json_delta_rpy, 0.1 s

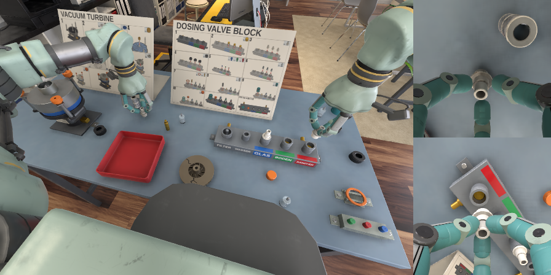R 466 -209 138, 0 1 -100, -42 91 1, 8, tips 0 -12 146, 11 7 146, -10 6 145. L 509 381 40, 0 0 -100, 95 31 0, 24, tips 0 20 146, 17 -10 146, -17 -10 146. Base. Head 14 52. Camera 98 19 484, 59 15 -79, 25 -97 0

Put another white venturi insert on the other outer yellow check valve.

{"right": {"position": {"x": 0.2, "y": -0.3, "z": -0.8}, "grip": 0.00}}
